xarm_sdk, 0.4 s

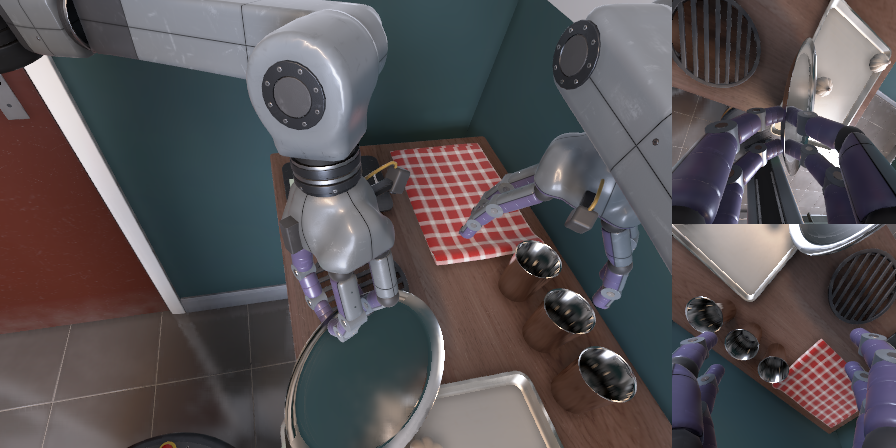R 654 -321 1073, 0 0 -100, 0 100 0, 151, tips 22 -87 176, 22 87 176, -22 87 176, -22 -87 176. L 443 -162 1063, -9 -26 -96, -32 -90 28, 0, tips 22 8 175, 22 -8 175, -22 -8 175, -22 8 175. Camera 251 -248 1478, 54 31 -78, 56 -83 6
right.set_servo_cartesian([654.4, -320.8, 1073.4, -180.0, 0.0, 180.0])
right.set_gripper_position(850)
right.move_thumb(22.1, -87.4, 176.0)
right.move_index(22.1, 87.2, 176.1)
right.move_middle(-22.1, 87.2, 176.1)
right.move_ring(-22.1, -87.2, 176.1)
left.set_servo_cartesian([442.7, -162.4, 1062.6, 163.8, 0.0, -19.8])
left.set_gripper_position(0)
left.move_thumb(22.1, 7.8, 175.0)
left.move_index(22.1, -7.7, 175.3)
left.move_middle(-22.1, -7.6, 174.8)
left.move_ring(-22.1, 7.8, 174.8)

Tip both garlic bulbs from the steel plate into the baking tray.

right.set_servo_cartesian([654.4, -320.8, 1073.5, -180.0, 0.0, 180.0])
left.set_servo_cartesian([444.4, -158.4, 1062.5, 162.3, 0.0, -19.8])
left.move_thumb(22.8, -23.1, 154.6)
left.move_index(22.1, 27.8, 155.7)
left.move_middle(-22.1, 26.9, 154.5)
left.move_ring(-22.1, -34.6, 142.3)
